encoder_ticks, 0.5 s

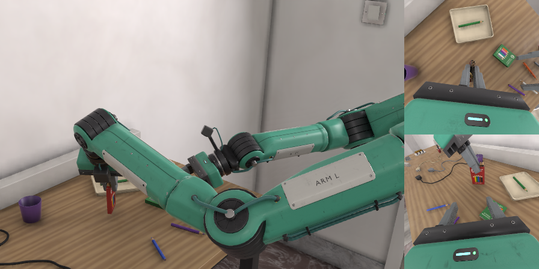R joints 54 -4 -74 70 -154 30 27, 664 287 870, 53 74 -41, 82 -58 0, 71. L joints 54 36 -32 61 -111 84 -49, 771 384 882, 26 -39 -88, -82 -58 1, 9. Torso joints 624. Camera 9 1065 1448, 54 -74 -39, -80 -60 4
2662,2007,1208,2847,291,2384,2355,71,2665,2459,1687,2738,783,3005,1495,9,624

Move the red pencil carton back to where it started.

2661,2008,1209,2849,290,2385,2355,71,2735,2416,1667,2557,795,2998,1325,7,624
